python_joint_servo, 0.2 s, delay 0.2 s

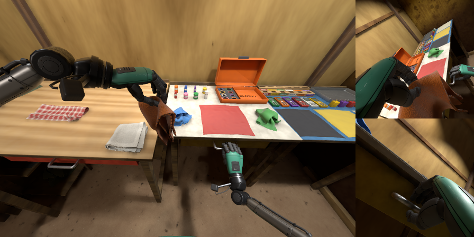R joints 11 43 -46 89 80 56 -41, 531 -245 722, 91 -3 -41, 41 0 91, 23, tips 15 29 123, 21 66 124, 4 68 124, -13 68 122, -27 70 109. L joints 80 63 -55 124 98 -47 -6, 463 58 1063, 20 -38 -90, -41 81 -43, 5, tips 15 -41 122, 19 -62 126, 3 -61 125, -13 -55 123, -28 -56 109. Torso joints 206. Base. Head 0 32. Camera 165 0 1261, 75 0 -66, 0 -100 0
right.servo_j([0.185, 0.746, -0.811, 1.553, 1.398, 0.981, -0.713])
right.gripper.move(0.023)
right.move_thumb(0.015, 0.029, 0.123)
right.move_index(0.021, 0.066, 0.124)
right.move_middle(0.004, 0.068, 0.124)
right.move_ring(-0.013, 0.068, 0.122)
right.move_little(-0.027, 0.070, 0.109)
left.servo_j([1.393, 1.106, -0.952, 2.165, 1.713, -0.821, -0.110])
left.gripper.move(0.005)
left.move_thumb(0.015, -0.041, 0.122)
left.move_index(0.019, -0.062, 0.126)
left.move_middle(0.003, -0.061, 0.125)
left.move_ring(-0.013, -0.055, 0.123)
left.move_little(-0.028, -0.056, 0.109)
torso.move(0.206)
base.move(0.000, 0.000, 0.000)
head.move(0.001, 0.551)

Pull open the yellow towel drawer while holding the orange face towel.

right.gripper.move(0.020)
right.move_thumb(0.015, 0.033, 0.124)
right.move_index(0.021, 0.065, 0.126)
right.move_middle(0.004, 0.067, 0.125)
right.move_ring(-0.013, 0.064, 0.122)
right.move_little(-0.027, 0.067, 0.109)
left.servo_j([1.393, 1.106, -0.952, 2.166, 1.711, -0.821, -0.108])
left.gripper.move(0.000)
left.move_thumb(0.019, -0.068, 0.109)
left.move_index(0.020, -0.040, 0.118)
left.move_middle(0.005, -0.050, 0.121)
left.move_ring(-0.013, -0.053, 0.122)
head.move(0.000, 0.553)
